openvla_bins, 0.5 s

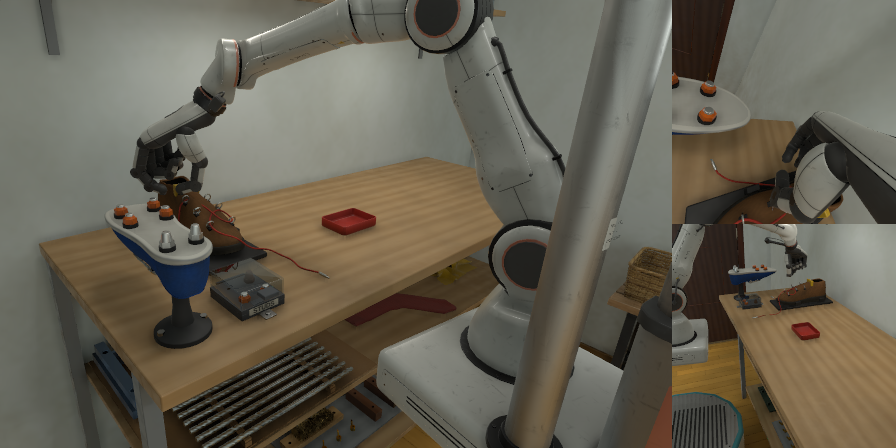R -334 -60 933, -5 92 40, -100 -3 -5, 5, tips 24 48 154, 25 86 156, 9 61 105, -14 57 94, -31 55 85. Base. Camera 445, 4 -93 -37

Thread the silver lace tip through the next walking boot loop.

130 184 102 101 182 151 8 128 128 128 128 128 128 128 128 128 128 128 128 128 128 128 128 128 128
